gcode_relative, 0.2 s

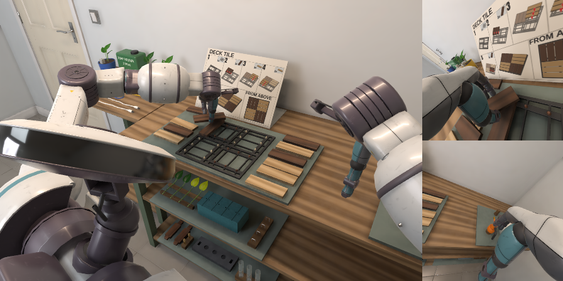R 645 -264 277, 0 0 -100, 97 -26 0, 119, tips 21 -14 152, 30 130 154, 6 130 155. L 855 461 76, 4 12 -99, -56 -82 -12, 40, tips 21 -27 153, 30 -87 155, 6 -88 154. Base. Camera 56 -382 753, 56 59 -57, 70 -72 -6

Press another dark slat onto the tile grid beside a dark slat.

T1 G91 G1 X-0.1 Y0.3 Z-0.1
T2 G91 G1 X-0.6 Y-14.0 Z0.5 A0.8 B-0.9 C8.3 S24.8
